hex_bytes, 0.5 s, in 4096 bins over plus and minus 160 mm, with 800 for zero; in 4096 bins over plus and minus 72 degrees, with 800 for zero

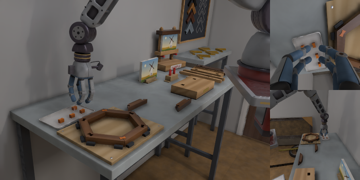R -192 365 860, -5 100 -5, 68 0 -73, 21, tips 18 -18 146, 18 18 146, -18 18 146, -18 -18 146. Base. Camera 1252, 2 35 94, 100 -5 0

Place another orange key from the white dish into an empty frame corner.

7536289447E77F06D8D65800800800800800800800800800800800800800800800
